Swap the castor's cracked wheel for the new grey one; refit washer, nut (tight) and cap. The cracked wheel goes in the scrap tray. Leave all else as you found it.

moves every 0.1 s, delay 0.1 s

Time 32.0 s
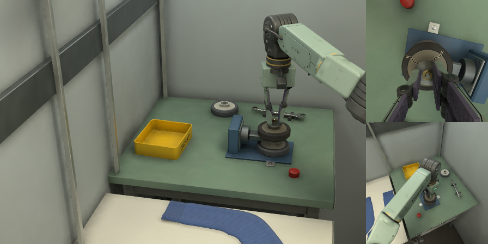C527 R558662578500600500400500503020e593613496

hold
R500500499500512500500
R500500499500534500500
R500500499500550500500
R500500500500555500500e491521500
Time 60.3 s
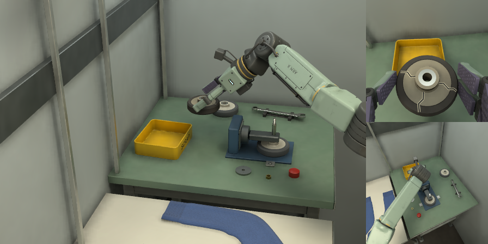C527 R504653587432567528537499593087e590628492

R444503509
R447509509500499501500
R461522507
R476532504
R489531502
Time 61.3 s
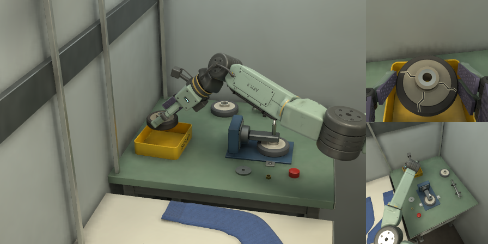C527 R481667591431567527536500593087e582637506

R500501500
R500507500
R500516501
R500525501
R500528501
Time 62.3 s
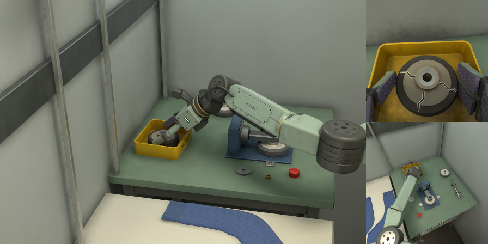C527 R481683591431567527536500593087e581645505

hold
hold
R500501500500500499510
hold
hold
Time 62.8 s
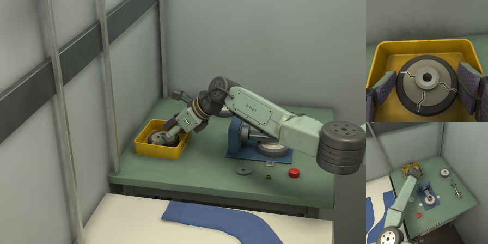C527 R481683591431567527536499593091e581646505

hold
hold
hold
R500495500
R500486500e500490501
R500477500e501483501
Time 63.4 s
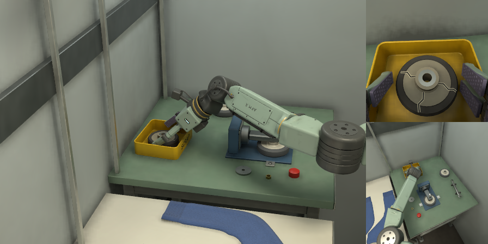C527 R481681591431567527536499593097e581644505

R500472500e500483503
R503471503499502500515
R509471510500507500500
R519477519500511500500
R529488529500512500500
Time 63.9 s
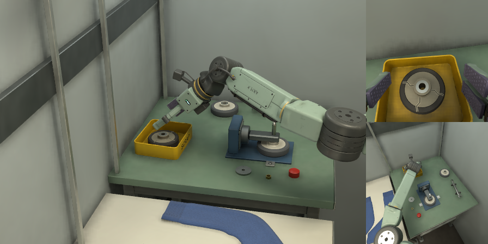C527 R485666595434567533544500590109e582637505

R536498537500512500500
R538500539500513500500
R539500539500513500500
R538500539500513500500
R539501540500513500500
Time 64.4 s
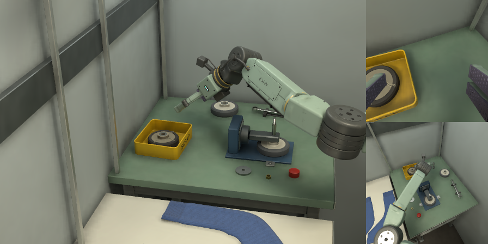C527 R504666615442567547563500578112e581637507

R539501539500513500500
R538500538500512499500
R539500539500513499500
R536503536500513500500
R531509531501512500500
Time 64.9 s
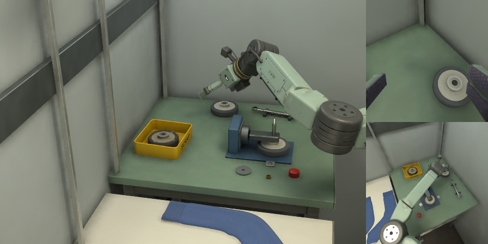C527 R524666635454567558579500561112e579637514

R521513521501510500500
R512515511500507500500
R504512503500504500500
R501506501
hold
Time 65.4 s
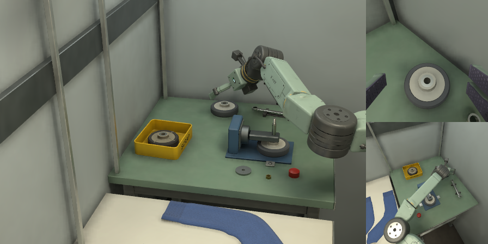C527 R530672640461567563585500553112e579642515

hold
hold
R497508503
R496517506
R496525507
R497525505
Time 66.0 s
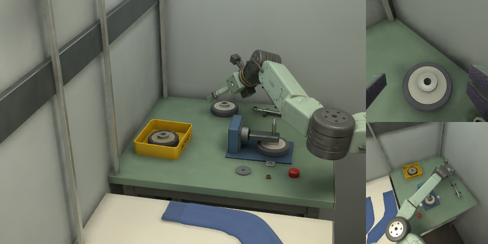C527 R529678642461567563585500553112e578645517

R499520503
R500514501
hold
hold
hold
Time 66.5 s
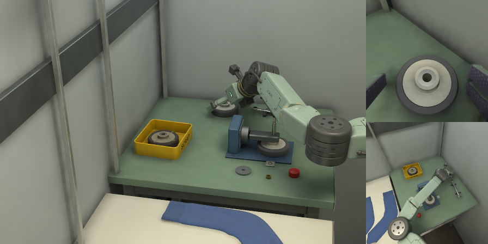C527 R528684643461567563585500553112e578648518

R500500500500500499460
R500500500500500499460
R500500500500500500460
R500500500500500500460
R500500500500500500460
R499500500500500500460
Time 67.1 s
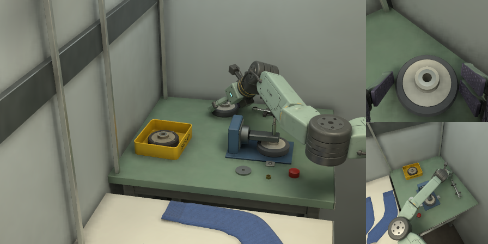C527 R528684643461567563585499553088e578648518

R500500500500500500490
R500500500500500500490
R500500500500500500490
hold
hold
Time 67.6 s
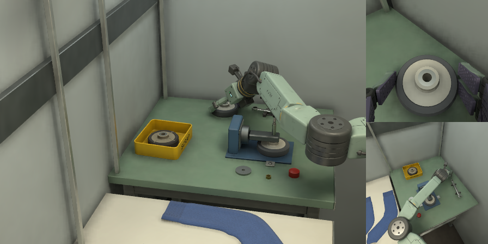C527 R528684643461567563585499553088e578648518

hold
R500491500500499500500
R500479500500498500500
R500464500500495500500
R501455498500492500500
R503451492500490500500
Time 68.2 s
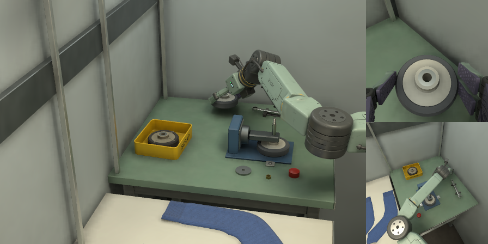C527 R528671643457567561581499558088e578641519

R507452483500488501500
R513464470500487501500
R518477460500487500500
R520491453500489499500
R521497451500490499500
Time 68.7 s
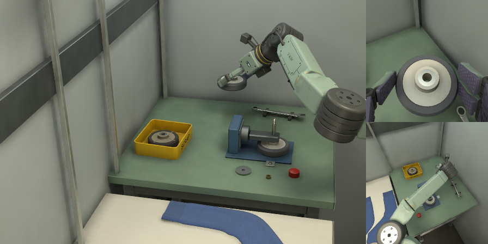C527 R535655627445567550567499574088e583628508

R522501450499490500500e518489460
R522501451499490500500
R523501450499490499500
R523501449500490499500
R522501450500490499500
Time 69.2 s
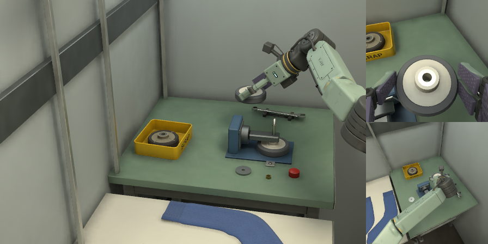C527 R547655601437567540553500585088e593625487

R521501452500490500500
R521501454499490499500
R518501460499492499500
R513501471500494499500
R508501481500496500500
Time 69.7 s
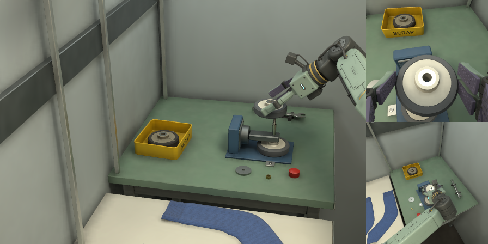C527 R557655580432567530539500592088e605625472

R504500491
R501500497
hold
hold
R501506500
R501512500
